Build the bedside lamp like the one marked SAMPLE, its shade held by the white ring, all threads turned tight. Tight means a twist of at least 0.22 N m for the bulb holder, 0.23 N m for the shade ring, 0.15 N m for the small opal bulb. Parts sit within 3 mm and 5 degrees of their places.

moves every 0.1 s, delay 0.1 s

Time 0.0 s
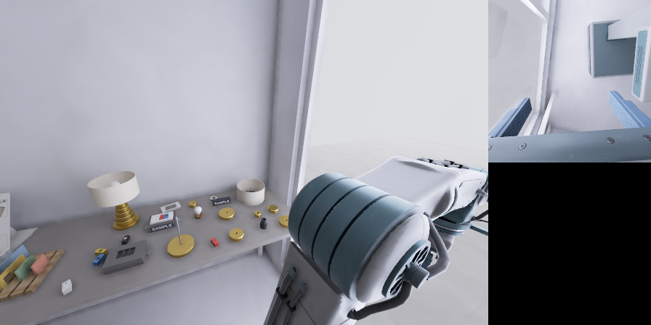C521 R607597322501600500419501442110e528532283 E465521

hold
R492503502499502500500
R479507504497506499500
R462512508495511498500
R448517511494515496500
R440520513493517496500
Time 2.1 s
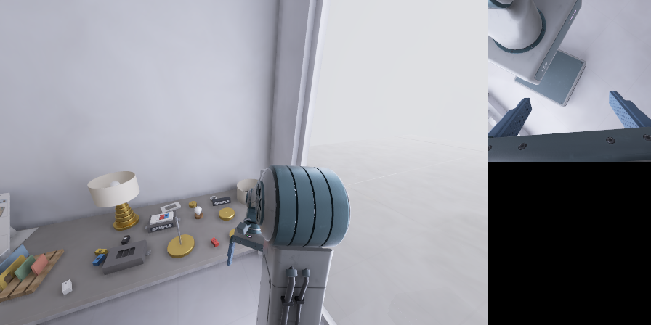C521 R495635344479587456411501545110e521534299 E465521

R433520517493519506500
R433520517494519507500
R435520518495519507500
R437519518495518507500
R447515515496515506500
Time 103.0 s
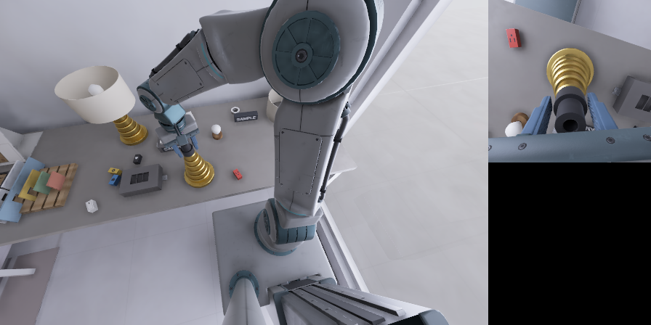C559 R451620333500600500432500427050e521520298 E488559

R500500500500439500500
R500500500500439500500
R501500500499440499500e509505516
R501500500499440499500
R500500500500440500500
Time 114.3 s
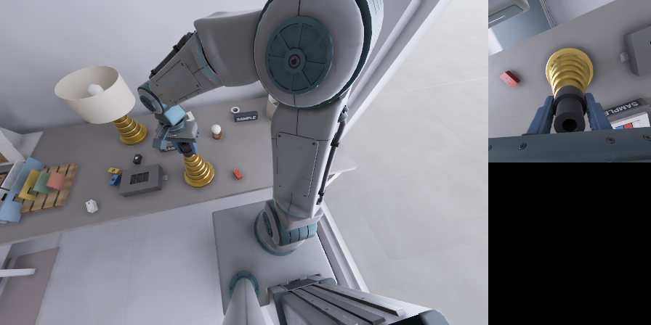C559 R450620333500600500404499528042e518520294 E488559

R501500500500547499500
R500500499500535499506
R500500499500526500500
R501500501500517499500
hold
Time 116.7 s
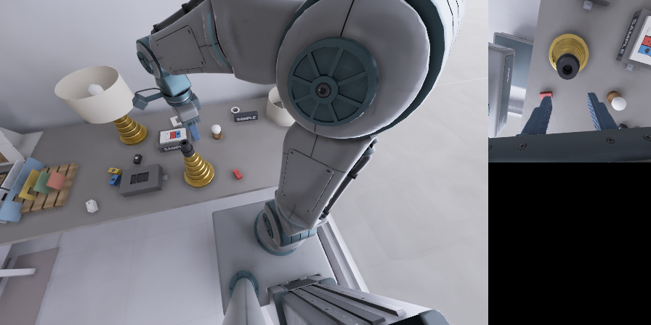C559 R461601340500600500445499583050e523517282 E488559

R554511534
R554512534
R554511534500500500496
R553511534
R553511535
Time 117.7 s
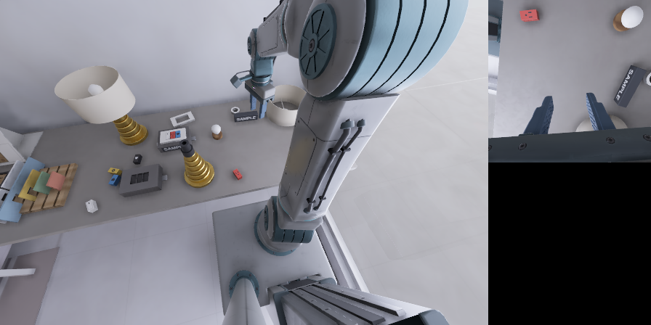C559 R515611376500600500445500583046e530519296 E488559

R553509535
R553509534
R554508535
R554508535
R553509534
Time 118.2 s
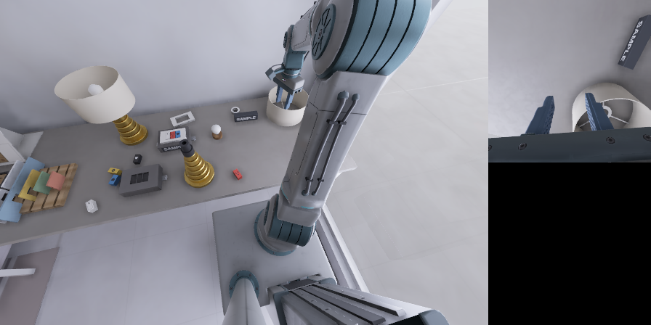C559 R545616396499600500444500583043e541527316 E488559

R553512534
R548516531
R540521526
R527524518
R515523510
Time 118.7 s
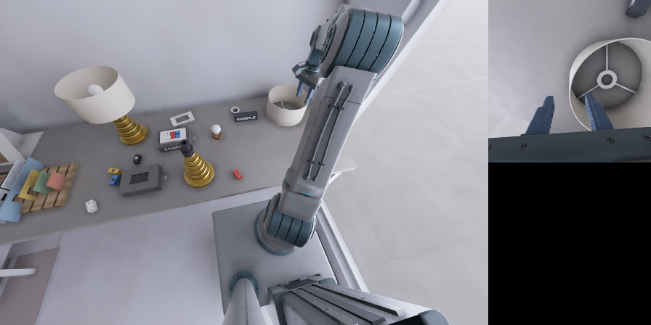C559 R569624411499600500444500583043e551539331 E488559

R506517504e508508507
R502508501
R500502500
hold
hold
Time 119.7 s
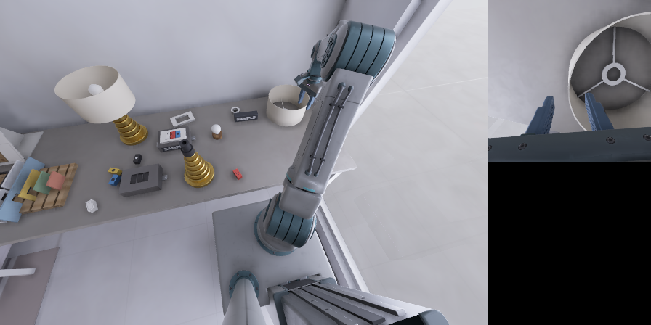C559 R572637413500600500444500583043e554543335 E488559

R499523500
R500515500
R500507500
hold
hold
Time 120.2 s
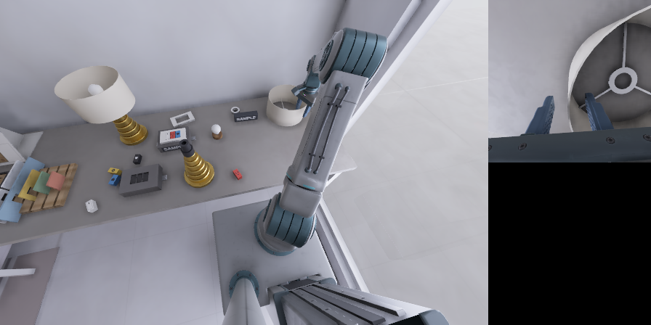C559 R572646413500600500444500583043e554545337 E488559

R500499500500500500460
R500499500500500500460
R500500500500500500460
R500500500
hold
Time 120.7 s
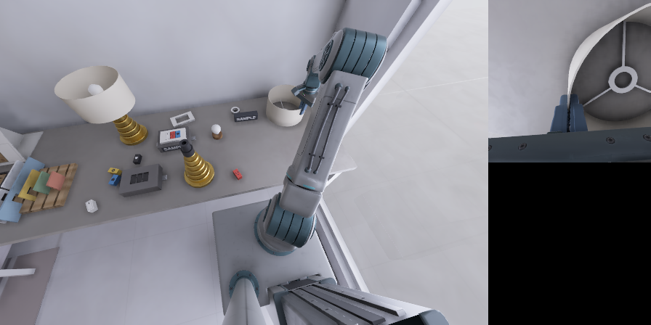C559 R572646413500600500444500583002e554545337 E488559

hold
R499487499
R497474498
R489462493500497500500
R480460486500494500500
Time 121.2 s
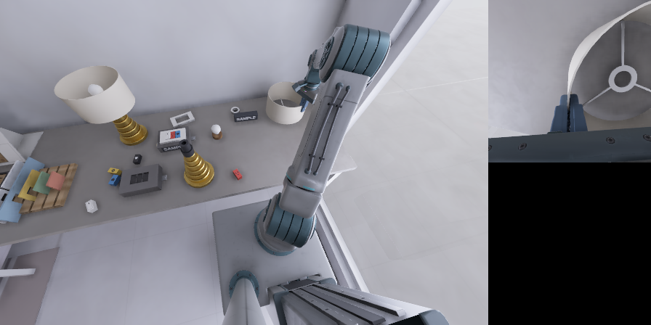C559 R571639412500600500444500583001e553543336 E488559

R468460479500490500500
R459462473500488500500
R453466469500486500500
R451469468500486500500
R451470468500486501500
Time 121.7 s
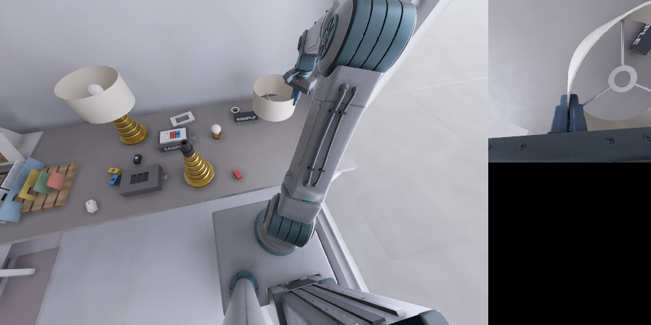C559 R552620399501600500428500570001e544530320 E488559

R451470468500486501500
R452470468500485501500
R452470468500485500500
R452469468500485500500
R451469468500484501500
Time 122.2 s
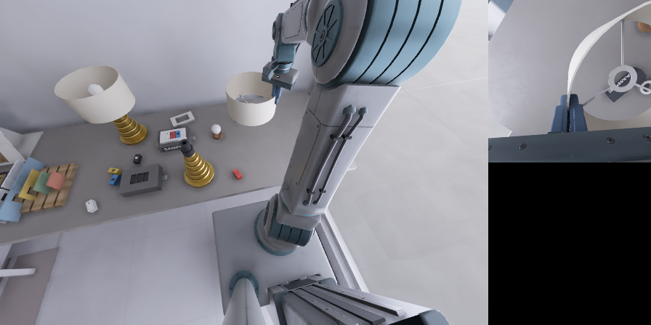C559 R527605382501600500413501549001e534521301 E488559

R451470467499483501500
R452471467499482501500
R452472467500480501500
R451472466500478501500
R451474466500476501500
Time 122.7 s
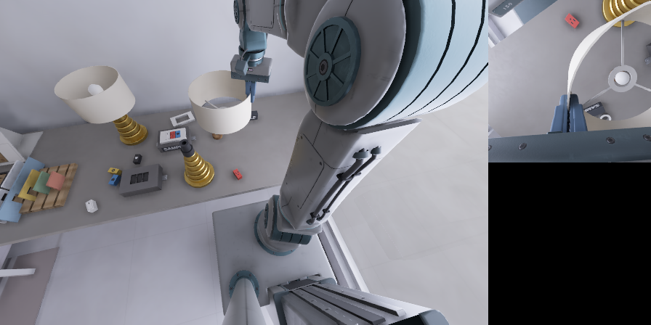C559 R503590365501600500402500518001e528517283 E488559

R451476466500474501500
R453481466500472500500
R455487467499472500500
R464499473499477501500
R475509481499484501500
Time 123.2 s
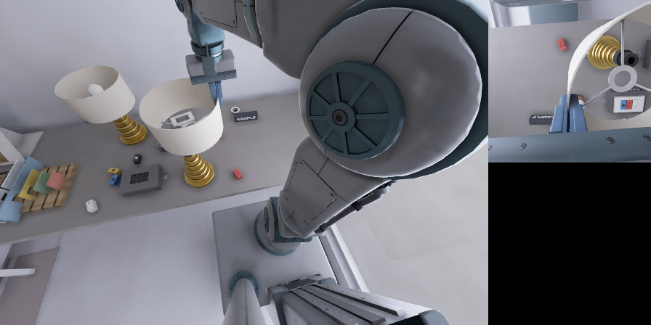C559 R479581347501600500404501471001e526517274 E488559

R487517490500491501500
R494519496500496501500
R499513499
hold
R500500500
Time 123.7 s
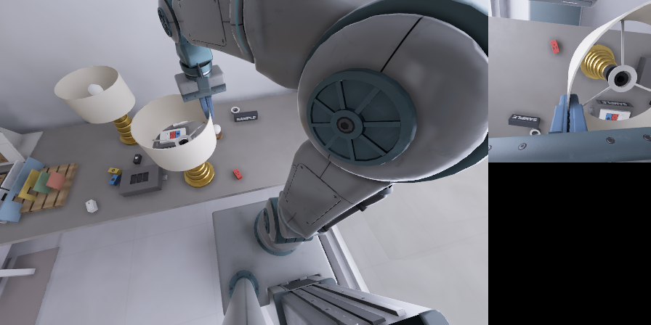C559 R474588343501600500409501459001e526517273 E488559

hold
R500500501
R499503502
R497507503
R497509502
R499508501
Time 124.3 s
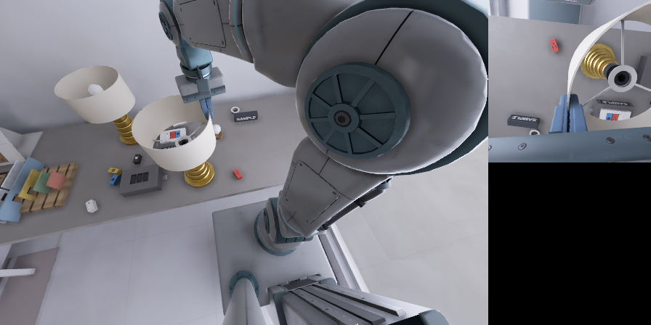C559 R473590344500600500409500460001e525517274 E488559

R500504500
hold
R500500500
hold
R500501500
R500508500
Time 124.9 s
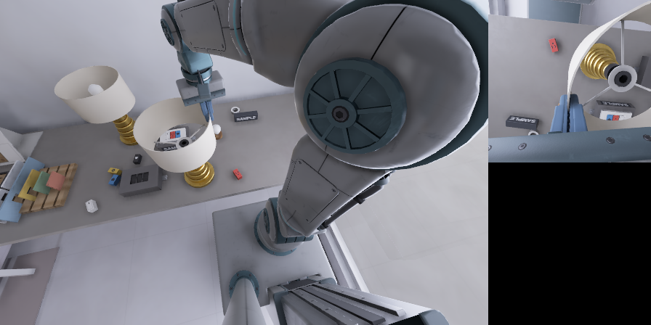C559 R473592344500600500409500460001e525517275 E488559

R500515500
R500516500
R500512500
R500506500
R500502500500500500523
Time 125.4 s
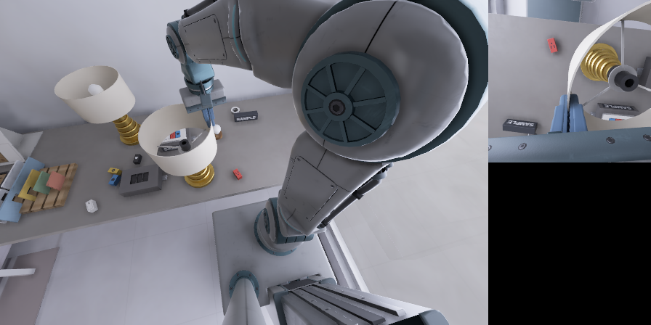C559 R473598344500600500409500460001e525517277 E488559

R500502500500500500500
hold
hold
hold
hold
R500486500
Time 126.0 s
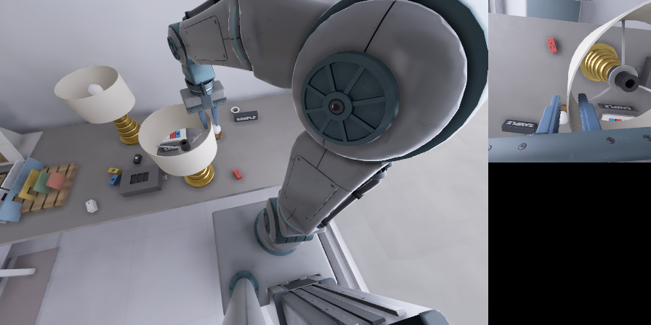C559 R473598344500600500409500460024e525517277 E488559

R500473500
R501466502
R501469507500501500500
R503479517500503500500
R505492527500505500500
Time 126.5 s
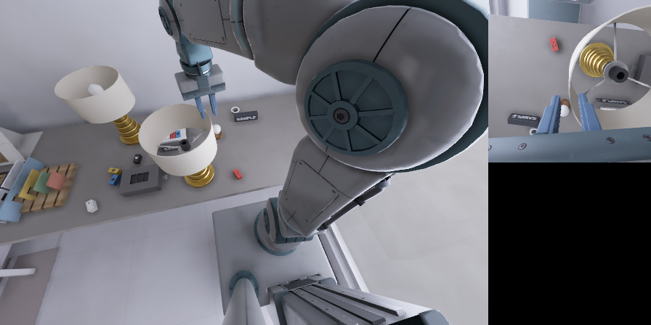C559 R473586345500600500408500460024e525517275 E488559

R507508540500507500500
R509520549500508500500
R509529554500508500500e502508553
R509532554500508500540
R509534554500507500540
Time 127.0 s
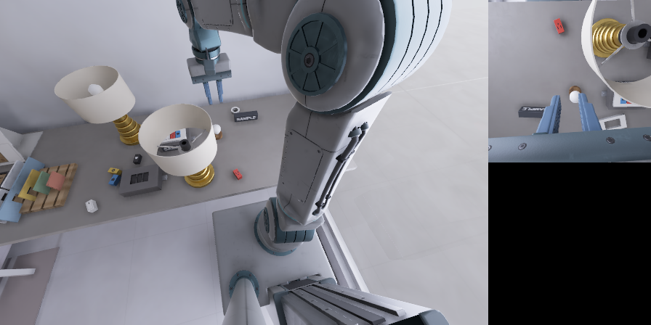C559 R476591365500600500404500471024e525519294 E488559

R509535554501507500532
R508535554501507500500
R508535554501506500500
R508535553500506500500
R508535553501506500500
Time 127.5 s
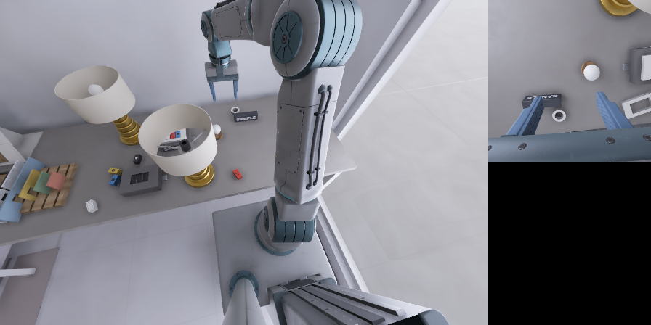C559 R481609393500600500401500483074e525529321 E488559

R508534554501506500500
R507534554501506500500
R507535554501506500500
R507537552501506500500
R506539544501505500500
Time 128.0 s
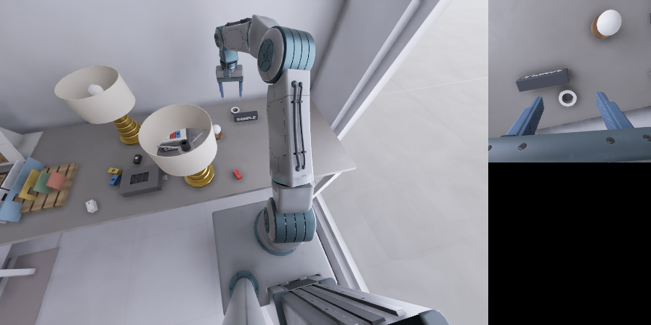C559 R485628424500600500400500495074e521553348 E488559

R505540534501504500500
R503534521
R501525510
R499513503
R499504500
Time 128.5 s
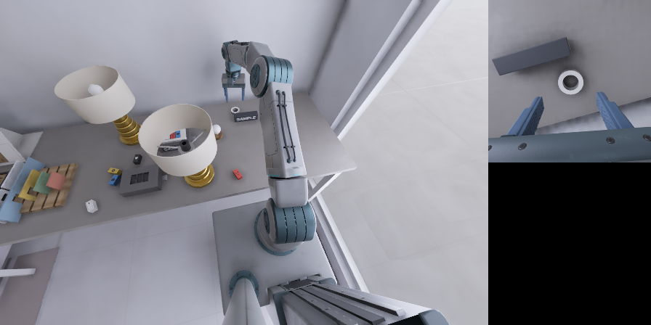C559 R487645436500600500400500500074e518567357 E488559

hold
hold
R500510498
R499521497
R499529497
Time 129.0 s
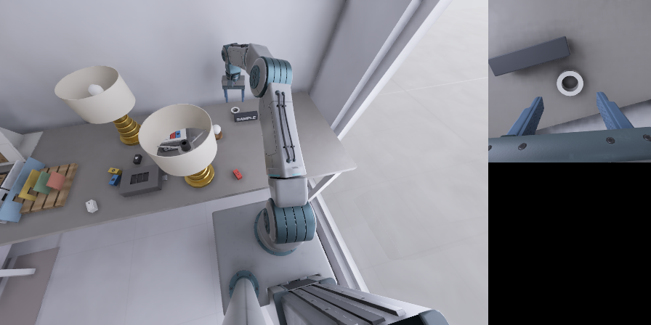C559 R486647436500600501400500500074e518567357 E488559

R500530498e503511506
R500527499
R501521500
R499515499
R499510499
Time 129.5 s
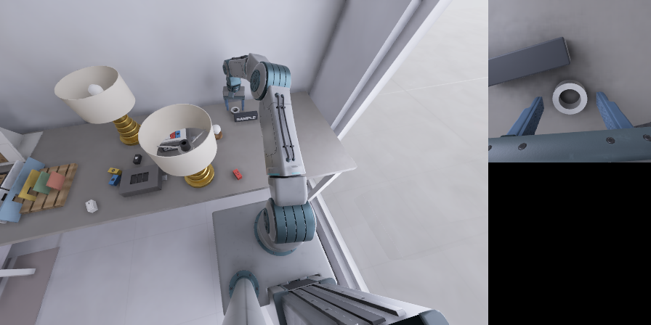C559 R486661435500600500400500500074e519572360 E488559

R500505500
hold
hold
R500499500500500500497
hold
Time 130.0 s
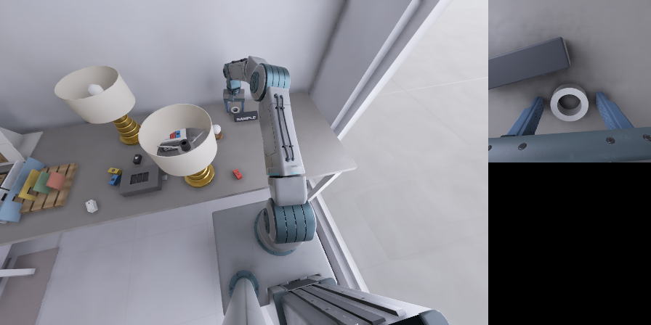C559 R486663435500600500400500500074e519573360 E488559

R500500500500500500497
hold
R500500500499500500497
hold
R500500500500500501497
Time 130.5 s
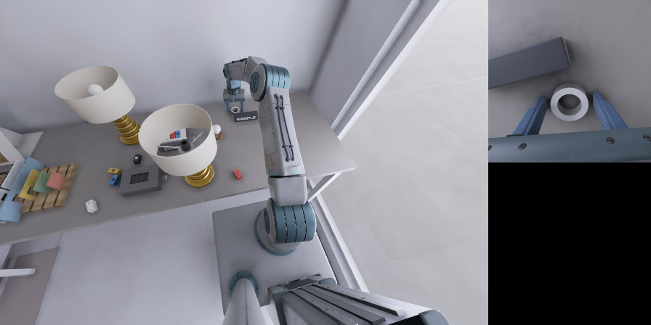C559 R486663435500600500400500500065e519573360 E488559

hold
R500500500500500500497
hold
R500500500500500500497
hold
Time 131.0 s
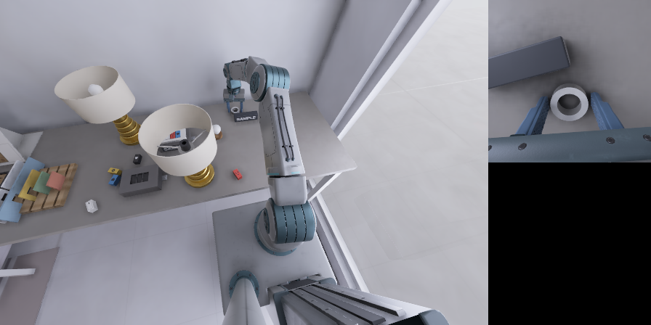C559 R486663435500600500400500500059e519573360 E488559

R500499500500500500497
hold
R500500500500500500497
hold
R500500500500500500497
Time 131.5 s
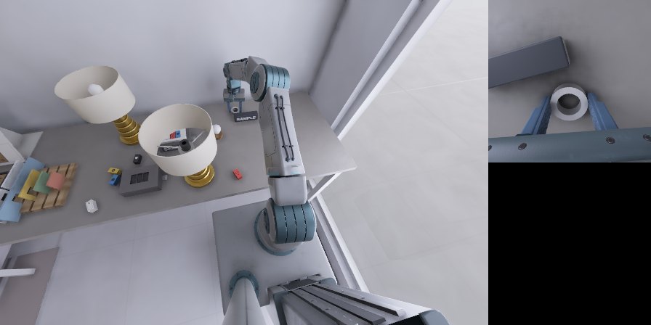C559 R486663435500600500400500500050e519573360 E488559

hold
R500500499500500500497
hold
R500500500500500500497
R500500500500500500497
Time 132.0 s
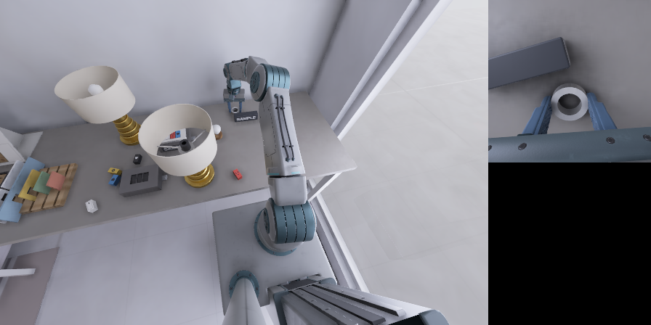C559 R486663435500600500400500500048e519573360 E488559

R500500500500500500497
R500500500500500500497
R500500500500500500497
R500493500500500500497
R500480499500499500497
R497465494500491500497
R494452485500479500497
R491448476500468500497
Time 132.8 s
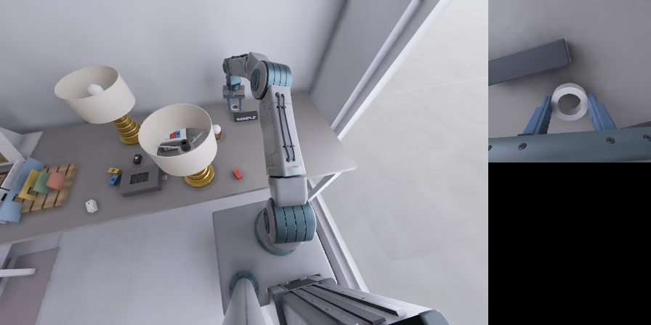C559 R486656434500600500400500496048e519569358 E488559

R489450469500460500497
R487456467500455500497
R486459466499453500497e513471478
R487461465499453500497
R487462465499454500497
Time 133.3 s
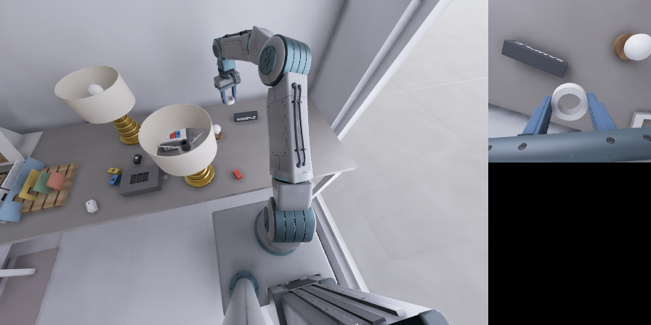C559 R479630417500600500433500426048e526548344 E488559

R486463465499454500497
R486463465499454500500
R487463464499453500497
R487463464500453501497
R486464464500454501497e510484480
